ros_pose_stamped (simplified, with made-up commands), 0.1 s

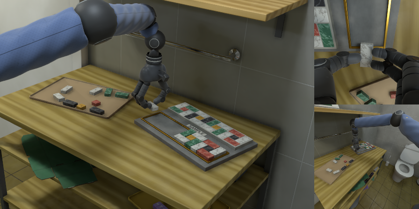R 966 -326 64, 0 1 -100, -97 24 1, 20, tips 0 -23 159, 15 20 160, -15 20 160. Base. Camera -149 -1284 793, 69 57 -44, 66 -75 5
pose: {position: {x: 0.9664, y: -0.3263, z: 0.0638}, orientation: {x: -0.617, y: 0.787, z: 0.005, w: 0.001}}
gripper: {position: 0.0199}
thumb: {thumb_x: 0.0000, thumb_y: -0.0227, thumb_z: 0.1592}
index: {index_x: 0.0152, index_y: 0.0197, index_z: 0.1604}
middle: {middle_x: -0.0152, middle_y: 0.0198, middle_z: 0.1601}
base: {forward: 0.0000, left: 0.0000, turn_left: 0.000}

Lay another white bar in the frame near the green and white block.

pose: {position: {x: 0.9674, y: -0.3784, z: 0.0645}, orientation: {x: -0.624, y: 0.781, z: 0.005, w: 0.000}}
gripper: {position: 0.0050}
thumb: {thumb_x: 0.0000, thumb_y: -0.0190, thumb_z: 0.1569}
index: {index_x: 0.0152, index_y: 0.0173, index_z: 0.1593}
middle: {middle_x: -0.0152, middle_y: 0.0177, middle_z: 0.1593}
